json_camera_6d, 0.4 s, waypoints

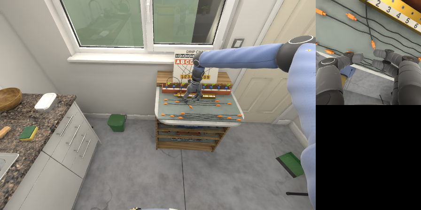R 263 -34 1076, 0 68 73, 95 -22 21, 21, tips 0 -22 158, 15 21 160, -15 21 160. Base. Camera 1712, 0 -68 -73
{"arm": {"position": [0.263, -0.034, 1.076], "rotation": [-0.305, -0.697, 0.649, 0.952, -0.224, 0.207], "gripper": 0.021, "thumb": [0.000, -0.022, 0.158], "index": [0.015, 0.021, 0.160], "middle": [-0.015, 0.021, 0.160]}, "base": [0.000, 0.000, 0.000]}

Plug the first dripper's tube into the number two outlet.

{"arm": {"position": [0.287, 0.005, 1.126], "rotation": [-0.460, -0.653, 0.602, 0.888, -0.338, 0.312], "gripper": 0.021, "thumb": [0.000, -0.023, 0.158], "index": [0.015, 0.021, 0.160], "middle": [-0.015, 0.021, 0.160]}, "base": [0.000, 0.000, 0.001]}
